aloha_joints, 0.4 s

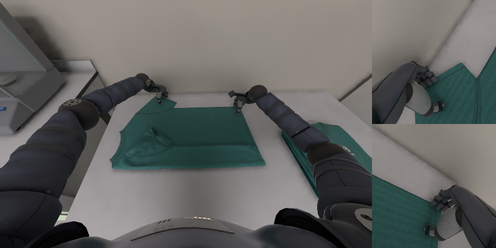R joints 47 45 -45 83 38 -66 38, 651 -338 16, 0 0 -100, 98 -17 0, 44, tips 15 17 124, 21 77 125, 4 76 125, -13 78 121, -28 79 109. L joints 79 15 -94 41 90 -40 -3, 752 115 16, 0 0 -100, -88 47 0, 45, tips 15 -17 125, 21 -77 125, 4 -77 125, -13 -77 122, -28 -79 109. Torso joints 564. Base. Head -3 52. Camera 125 -4 549, 62 -3 -78, -5 -100 0
[1.375, 0.270, -1.645, 0.717, 1.577, -0.698, -0.054, 0.47, 0.015, -0.017, 0.125, 0.021, -0.077, 0.125, 0.004, -0.077, 0.125, -0.013, -0.077, 0.122, -0.028, -0.079, 0.109, 0.813, 0.781, -0.786, 1.446, 0.655, -1.152, 0.663, 0.46, 0.015, 0.017, 0.124, 0.021, 0.077, 0.125, 0.004, 0.076, 0.125, -0.013, 0.078, 0.121, -0.028, 0.079, 0.109, 0.564, 0.000, 0.000, 0.000, -0.051, 0.900]

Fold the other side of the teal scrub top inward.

[1.371, 0.273, -1.647, 0.720, 1.574, -0.696, -0.051, 0.35, 0.015, -0.023, 0.125, 0.021, -0.072, 0.125, 0.004, -0.072, 0.125, -0.013, -0.072, 0.122, -0.028, -0.074, 0.109, 0.808, 0.782, -0.787, 1.452, 0.651, -1.152, 0.668, 0.36, 0.015, 0.022, 0.124, 0.021, 0.072, 0.125, 0.004, 0.072, 0.125, -0.013, 0.074, 0.121, -0.028, 0.074, 0.109, 0.564, 0.000, 0.000, 0.000, -0.052, 0.900]
